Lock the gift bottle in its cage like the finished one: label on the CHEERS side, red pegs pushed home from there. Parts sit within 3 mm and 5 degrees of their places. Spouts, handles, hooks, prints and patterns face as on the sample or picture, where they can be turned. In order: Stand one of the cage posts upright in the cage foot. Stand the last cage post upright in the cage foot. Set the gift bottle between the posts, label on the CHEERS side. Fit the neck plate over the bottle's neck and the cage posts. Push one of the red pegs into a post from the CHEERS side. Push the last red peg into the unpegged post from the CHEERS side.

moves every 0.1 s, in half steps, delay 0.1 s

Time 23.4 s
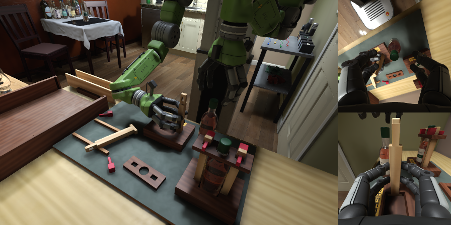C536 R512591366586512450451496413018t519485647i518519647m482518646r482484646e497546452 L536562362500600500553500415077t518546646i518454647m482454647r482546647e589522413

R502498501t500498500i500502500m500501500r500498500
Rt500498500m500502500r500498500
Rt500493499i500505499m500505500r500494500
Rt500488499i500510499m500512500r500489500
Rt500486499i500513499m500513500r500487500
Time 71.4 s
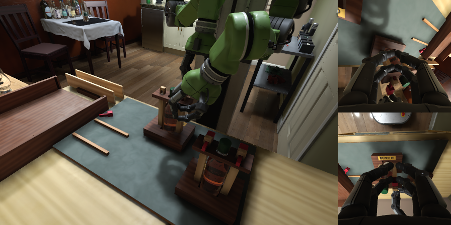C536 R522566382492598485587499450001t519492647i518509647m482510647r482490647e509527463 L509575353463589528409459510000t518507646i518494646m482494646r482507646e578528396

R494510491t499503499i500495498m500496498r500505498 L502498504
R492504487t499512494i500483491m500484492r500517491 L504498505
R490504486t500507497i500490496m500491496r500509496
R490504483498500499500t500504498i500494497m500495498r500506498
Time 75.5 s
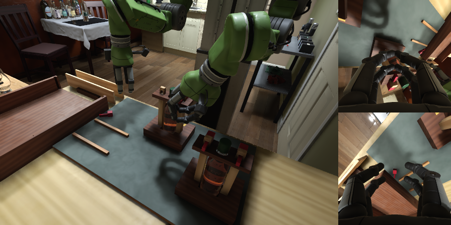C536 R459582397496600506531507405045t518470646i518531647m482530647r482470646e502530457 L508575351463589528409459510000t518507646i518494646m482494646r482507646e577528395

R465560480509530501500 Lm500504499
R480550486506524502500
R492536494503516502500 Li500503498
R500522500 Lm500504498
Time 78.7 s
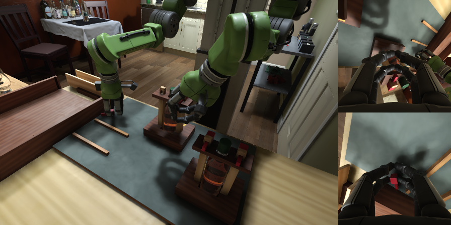C536 R452606394500599513505513401000t518492647i518505647m482514646r482483646e496535448 L508575351463589528409460510000t518506646i518493646m482494645r482507645e577528395

R560494513498510499500
R576496514500510500500t500504499
R587500512500510500500i500494498
R591500510500510500500
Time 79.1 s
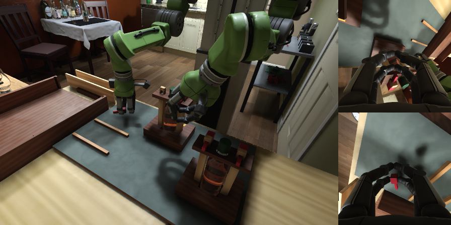C536 R465605396500599513499513401000t518492647i518505646m482514646r482483646e501535454 L508575351464589528409460510000t518506646i518493646m482494645r482507645e577528395

R581502506501510498500
R568502504501510498500
R550504501501508498500
R537506499501508498500t500503499
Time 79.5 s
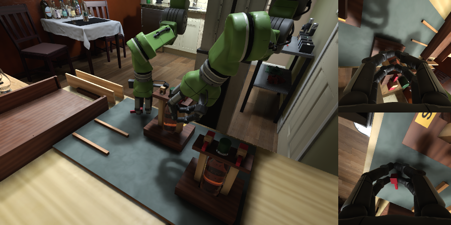C536 R481605397500599513492513401000t518492647i518505647m482514646r482483646e506534460 L508575351463589528409459510000t518506646i518493646m482494645r482507645e577528395

R523508499i500495498
R512510501501504498500t500503498
R504510501
R502508501
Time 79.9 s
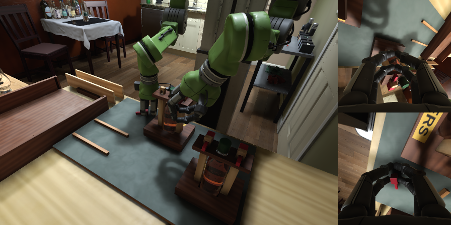C536 R485607396502599514488514402000t518492647i518504647m482514646r482483646e507534461 L508575351463589528409459510000t518506646i518493646m482494645r482507645e577528395

R500504503 Lm500504499
hold
hold
Rt500503499
hold
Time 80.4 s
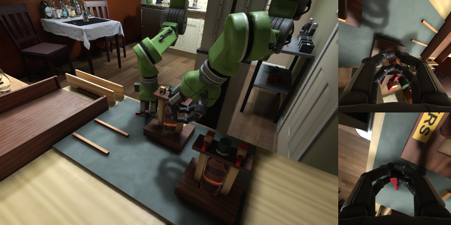C536 R485608396502599514488514402000t518492646i518504647m482514646r482483646e506534461 L508575351463589528409459510000t518506646i518493646m482494646r482507645e577528395

Rt500499499i500500499m500497499r500502499 Lt500502500i500499500m500499500r500501500
Rt500491500i500510500m500504500r500498500 Lt500512500i500489500m500488501r500512501
Rt500485500i500519500m500509500r500494500 Lt500519500i500481501m500479501r500520501
Rt500486500i500519500m500510500r500494500 Lt500518501i500481501m500480501r500519501
Ri500513500 Lt500510500m500487500
Rt500497500 Li500495500m500495500r500505500
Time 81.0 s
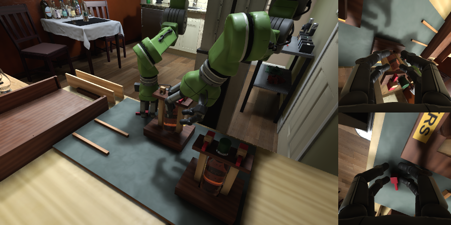C536 R485608396502599514488514402024t518479646i518518646m482520646r482479646e506534461 L508575351463589528409459510029t518523646i518479647m482478647r482523647e577528395

Rm500501500 Lr500501500
Lr500499500
R502496501t500501500i500499500 Lt500499500m500501500
R502492501
R502480501 Lr500499500
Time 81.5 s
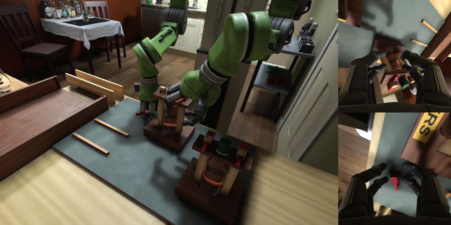C536 R485608396502599514488514402032t518476646i518524646m482524646r482477646e506534461 L508575351463589528409459510037t518526646i518474647m482473647r482527647e577528395

R500468500499502502500 Li500501500
R499458502499510502500 Lm500501500r500499500
R497452500498518503500
R491446499497526505500
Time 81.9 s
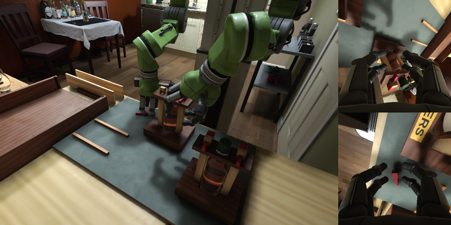C536 R485602396501599513486513402031t518476646i518523646m482524646r482477646e507532461 L508575351463589528409459510035t518525646i518474647m482474647r482526647e577528395

R487446498497532505500
R481446496497536505500
R475446494497538505500
R469446493494538505500
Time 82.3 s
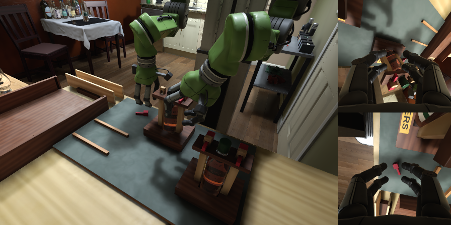C536 R483593396501599511468510406031t518477646i518523646m482524646r482477646e507528462 L508575351463589528409459510035t518525646i518475647m482475647r482526647e577528395

R464446492494538505500
R460448494494538505500 L498498499498502499500
R459450493495538504500 L492498497496506499500
R457452492497538505500 L481500496493512500500
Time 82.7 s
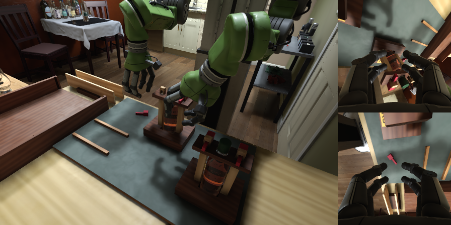C536 R474580394499600506440504420031t518477646i518523646m482524646r482477646e506523461 L508575351464589528409460510035t518525646i518475647m482475647r482526647e577528394

R454452492494538505500 L468504500488520499500
R453452494494538505500 L449504506484526498500
R453454494495538504500 L432506516482530497500
R453456494495538504500 L419508528481532499500
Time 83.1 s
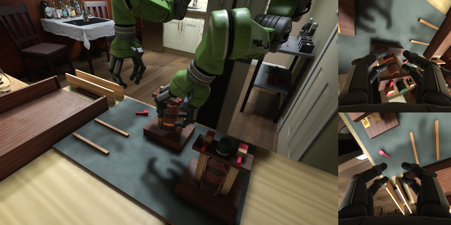C536 R465571392498600502420500439031t518477646i518523646m482524646r482477646e503519457 L502575350468591526411462525035t518525646i518475647m482475647r482526647e572527392

R453458497492538504500 L413510537481534499500
R454460499492538504500 L413514547482534497500
R456460501493538503500 L416514553482534497500
R458462500493538503500 L423516561482534497500
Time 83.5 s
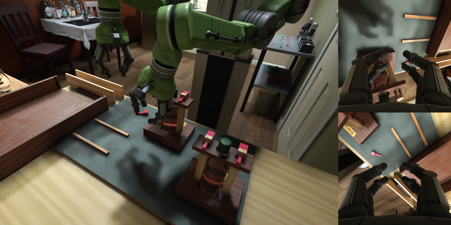C536 R455562390496600498407495464031t518477646i518523646m482524646r482477646e500515454 L484578357476595521419468550035t518525646i518475647m482475647r482526647e560524391

R461464500492536504500 L433518563484534498500
R463466501492536504500 L448520566487534498500
R465468505493538503500 L464520568487536498500
R468468504492538501500 L482520571488536496500
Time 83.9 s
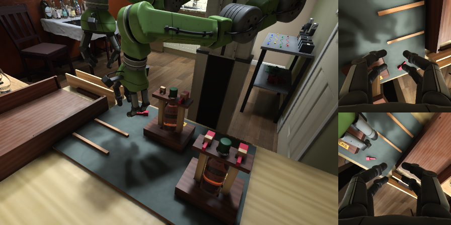C536 R446555390493600495401492490031t518477646i518523646m482524646r482477646e497513452 L470582369483597515434477572035t518525646i518475647m482475647r482526647e550522395

R469470505492538501500 L498524569486536495500e493498534
R473472508490538503500 L512522567488534496500
R475472507490538503500 L524522563489536495500
R477476508492536501500 L535522559489536495500
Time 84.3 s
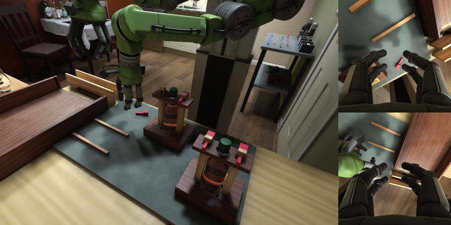C536 R438549391490599491402492518031t518477646i518523646m482524646r482477646e494510451 L468587383490599509454487588035t518525646i518475647m482475647r482526647e548522402

R478474507492536501500 L541520553489536495500
R480476508492538501500 L542522544492536494500
R483478507489538502500 L541520536493536493500
R483478507489536502500 L532520525493532493500
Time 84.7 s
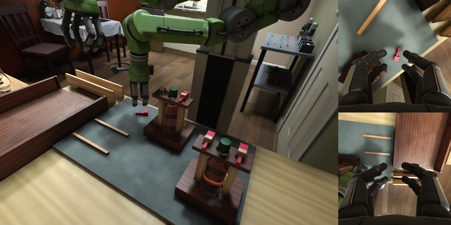C536 R433544392487598488410493544031t518477646i518523646m482524646r482477646e493510451 L475592394495600504478495598035t518525646i518475647m482475647r482526647e554525408

R484478506490536500500 L523522516495526494500
R485480504490536500500 L513522509497516498500
R488482504490534500500 L507518505498508499500
R490484503493526500500
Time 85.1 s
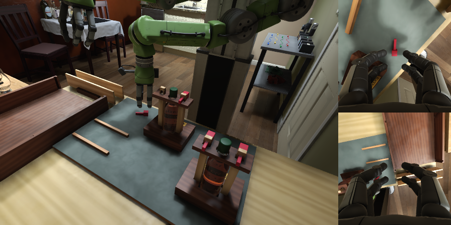C536 R429540393483597484425497566031t518477646i518523646m482524646r482477646e492510451 L480597398500600500497500600035t518525646i518475647m482475647r482526647e556527411

R495488504494518501500 L503502500
R499494502
hold
R504496501500500500500
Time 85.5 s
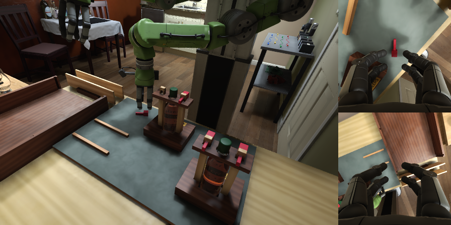C536 R427538394481597483435501576031t518477646i518523646m482524646r482477646e491510451 L480598398500600500498500600035t518525646i518475647m482475647r482526647e556527411

R504498501
hold
hold
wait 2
R504496501 L503498500
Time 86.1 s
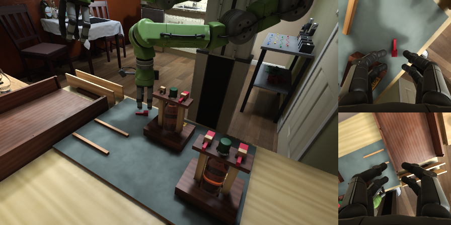C536 R427538394481597483435501576031t518477646i518523646m482524646r482477646e491510451 L480598398500600500498500600035t518525646i518475647m482475647r482526647e556527411

hold
R504498501
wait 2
L504506501t500497500i500506499m500505500r500496500
L504516501t500496500r500495500
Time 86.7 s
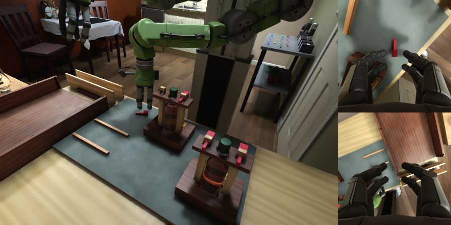C536 R427538394481597483435501576031t518477646i518523646m482524646r482477646e491510451 L480598398500600500498500600035t518525646i518475647m482475647r482526647e556527411

L503530500500502500500i500506500m500505500r500495500
L502538501t500496500i500505500m500505500r500495500
L502538501t500496500i500504500m500505500r500495500
L502532501t500496500i500505500m500505500r500495500
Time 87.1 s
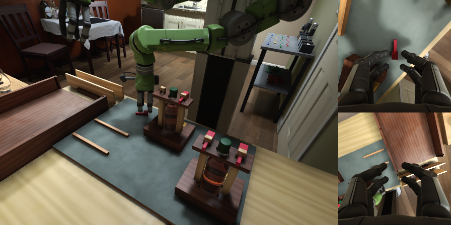C536 R427538394481597483435501576031t518477646i518523646m482524646r482477646e491510451 L481604398501600500499500600025t518521646i518481647m482480647r482520647e555528411

L503522500t500496500i500505500m500505500r500495500
L502512501t500496500i500505500m500505500r500495500
L503504502t500496501i500505500m500505500r500495500
Lt500496501i500505500m500505500r500495500
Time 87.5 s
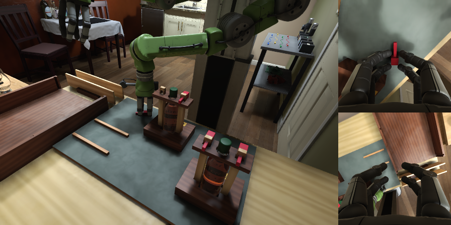C536 R427538394481597483435501576031t518477646i518523646m482524646r482477646e491510451 L480609398500600500499500600014t518516646i518486647m482486647r482515647e554529410

L503500500t500496500i500505500m500505500r500495500
Lt500494500i500505500m500505500r500495500
Lt500496500i500505500m500506500r500495500
Lt500499500i500500499r500495500
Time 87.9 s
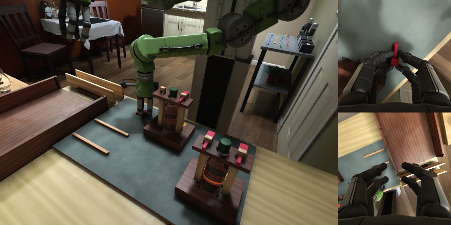C536 R427538394481597483435501576031t518477646i518523646m482524646r482477646e491510451 L480609398500600500499500600005t518512647i518491647m482491647r482509647e555530410

Lt500495497i500508496m500506497r500495497
Lt500491495i500514493m500511494r500489494
Rt500502500i500498500m500498500r500502500 L502498501t500486493i500521490m500518490r500482490
Rt500504500i500496500m500496500r500504500 L502492501t500479489i500531482m500527482r500472483
